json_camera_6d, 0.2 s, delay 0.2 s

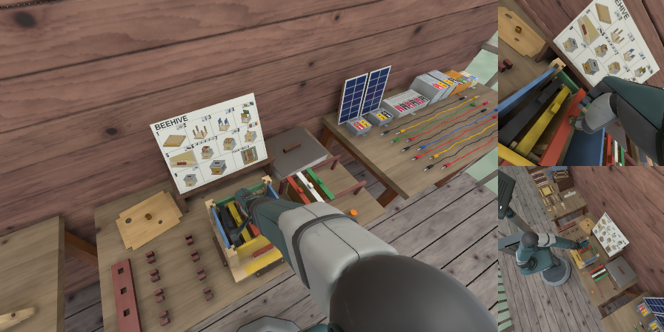R -8 148 729, 9 55 83, -44 -72 53, 8, tips 15 30 124, 16 61 126, 7 45 63. Base. Head 70 53. Camera 873, 0 -61 -80
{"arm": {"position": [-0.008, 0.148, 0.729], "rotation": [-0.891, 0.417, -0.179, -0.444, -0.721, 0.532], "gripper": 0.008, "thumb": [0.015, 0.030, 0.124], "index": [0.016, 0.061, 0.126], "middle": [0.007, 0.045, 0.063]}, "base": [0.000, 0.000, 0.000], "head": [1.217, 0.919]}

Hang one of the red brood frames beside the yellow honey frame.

{"arm": {"position": [-0.008, 0.152, 0.736], "rotation": [-0.886, 0.428, -0.178, -0.452, -0.715, 0.533], "gripper": 0.000, "thumb": [0.016, 0.045, 0.120], "index": [0.018, 0.045, 0.120], "middle": [0.007, 0.045, 0.063]}, "base": [0.000, 0.000, 0.000], "head": [1.216, 0.919]}
